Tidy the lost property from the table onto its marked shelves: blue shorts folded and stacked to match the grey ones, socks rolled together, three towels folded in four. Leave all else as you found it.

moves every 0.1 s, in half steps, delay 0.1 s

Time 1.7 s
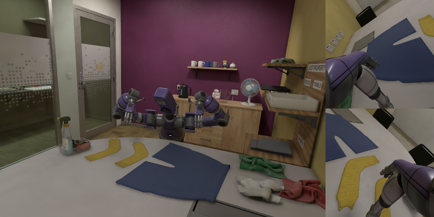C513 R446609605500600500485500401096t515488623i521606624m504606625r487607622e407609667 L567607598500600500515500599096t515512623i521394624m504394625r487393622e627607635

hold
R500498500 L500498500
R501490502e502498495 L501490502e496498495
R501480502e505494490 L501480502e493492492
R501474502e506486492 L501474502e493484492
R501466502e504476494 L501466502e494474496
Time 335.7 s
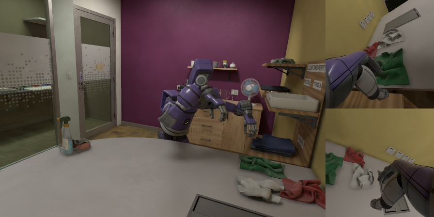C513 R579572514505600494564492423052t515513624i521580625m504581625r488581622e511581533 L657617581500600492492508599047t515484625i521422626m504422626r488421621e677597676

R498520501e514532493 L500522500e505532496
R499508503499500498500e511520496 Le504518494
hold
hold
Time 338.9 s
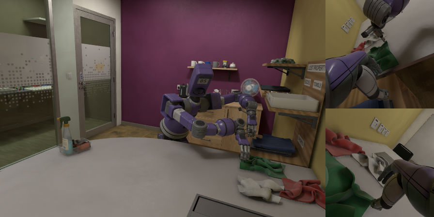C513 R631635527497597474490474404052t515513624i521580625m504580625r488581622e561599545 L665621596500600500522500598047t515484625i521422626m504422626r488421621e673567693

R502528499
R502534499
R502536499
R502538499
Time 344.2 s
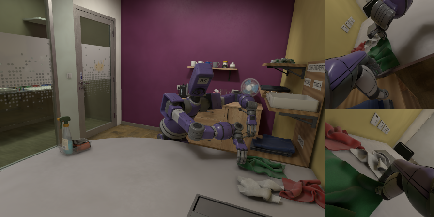C513 R627641524497597474490474404000t516545622i520557626m504554625r488551622e557603544 L665621596500600500522500598047t515484625i521422626m504422626r488421621e673567693

R455468529508494499500e464456470 L500484481500492500500e514534485
R456468531508494499500e466440470 L500484483500492500500e510526486
R452468532509494501500e465438474 L503484484500490500500e502488489
R454472531509494501500e467448480 L503484484500490500500e498446488
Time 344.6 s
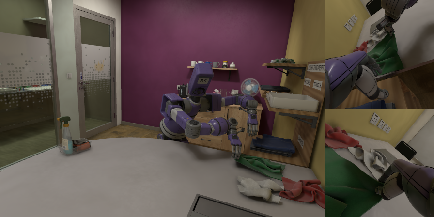C513 R618635530499598479494479402000t516545622i520557626m504554624r488551622e550595538 L665618593500600501516499599047t515484625i521422626m504422626r488421621e675573690

R456478531509492501500e467460484 L500482481500490500500e495434485
R458486530509492501500e465466485 L495484479500490500500
R457490528509492501500e466470489 L494484477498490501500
R457492528510490503500e467466490 L495484479497492499500
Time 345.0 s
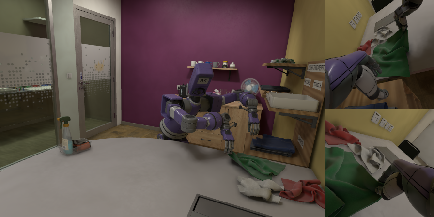C513 R609631537500599484499484401000t516545622i520557626m504554624r488551622e542586535 L665615589500600501508499600047t515484625i521422626m504422626r488421621e675561686

R459492529510490503500e467464490 L495486479499492498500
R461492529509492501500e470466494 L493486481500492500500
R474494518e482478498 L495490487
hold
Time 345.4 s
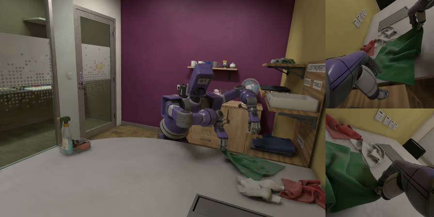C513 R600629543500600490506490401000t516545622i520557626m504554624r488551622e535579533 L664612584500600500502500600047t515484625i521422626m504422626r488421621e674553681

L502500499500498500500
hold
hold
hold
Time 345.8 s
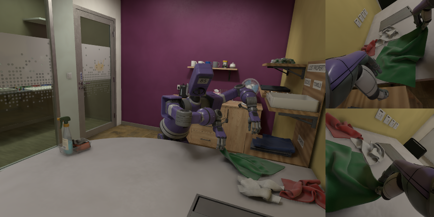C513 R599629544500600491506491401000t516545622i520557626m504554624r488551621e534578533 L664611584500600500500500600047t515484625i521422626m504422626r488421621e673551681

B499500497
B497498489
B494496477
B491493465
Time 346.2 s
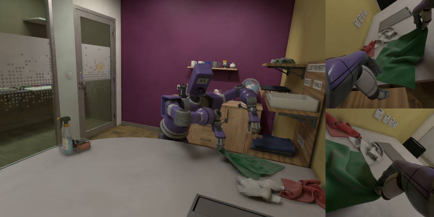C513 R596629544500600491504491400000t516545622i520557626m504554624r488551622e532578533 L662612582500600500503500600047t515484625i521422626m504422626r488421621e673551680

B488491453
L498500501 B485490443
B483489436
B481488429
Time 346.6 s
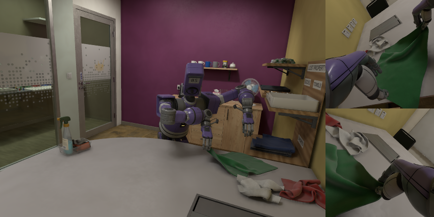C513 R573629541499600492490491401000t516545622i520557626m504554624r488551622e511578539 L644611569500600501517499598047t515484625i521422626m504422626r488421621e670551666

B480487424
B479486421
B479486421
B480487424
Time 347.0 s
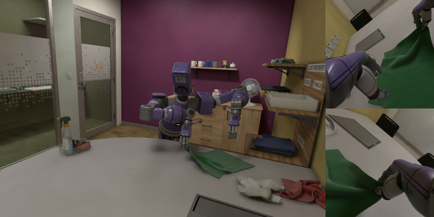C513 R538629544497600492467491406000t516545622i520557626m504554625r488551622e478578556 L613611556500600501539499592047t515484625i521422626m504422626r488421621e661551644

B481488429
B482489433
B485490442
B487491449
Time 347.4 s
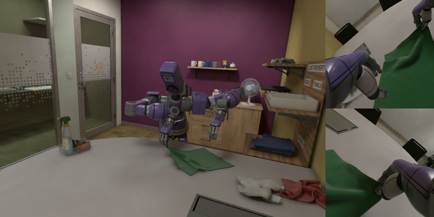C513 R507629554495600493449491415000t516545622i520557626m504554625r488551622e450578579 L583611550501600500558499582047t515484625i521422626m504422626r488421621e648551626

B490493460
B493495471
B496497484
hold
